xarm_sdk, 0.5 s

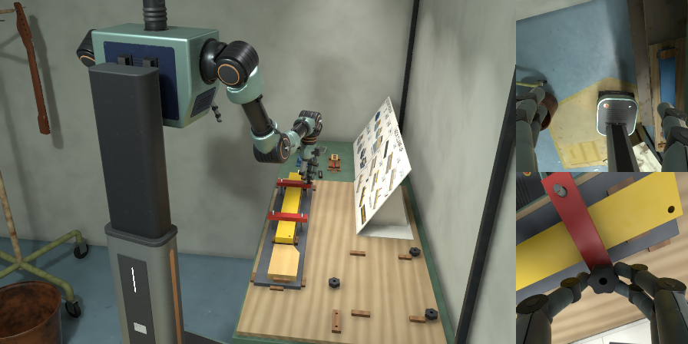R 528 -311 115, 0 0 -100, 99 -12 0, 25, tips 0 -22 145, 12 22 146, -12 20 146. L 593 180 277, 0 0 -100, 0 -100 0, 126, tips 0 75 145, 12 -74 147, -12 -74 147. Base. Camera -1102 -833 936, 83 37 -42, 41 -91 0
right.set_servo_cartesian([528.0, -311.2, 114.5, 180.0, 0.2, 83.0])
right.set_gripper_position(170)
right.move_thumb(0.0, -21.8, 145.3)
right.move_index(11.5, 21.5, 146.4)
right.move_middle(-11.5, 19.6, 145.8)
left.set_servo_cartesian([593.2, 180.4, 277.5, -179.9, 0.0, -0.1])
left.set_gripper_position(850)
left.move_thumb(0.0, 75.1, 145.5)
left.move_index(11.5, -74.1, 146.5)
left.move_middle(-11.5, -74.1, 146.5)
base.move(0.0, 0.0, 0.0)

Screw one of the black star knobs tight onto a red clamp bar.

right.set_servo_cartesian([528.6, -306.8, 113.4, 180.2, -0.2, 17.1])
right.set_gripper_position(70)
right.move_thumb(0.0, -0.7, 137.1)
right.move_index(11.5, 4.2, 140.5)
right.move_middle(-11.5, 6.2, 141.5)
left.set_servo_cartesian([593.4, 181.0, 277.5, -179.9, 0.1, -0.1])
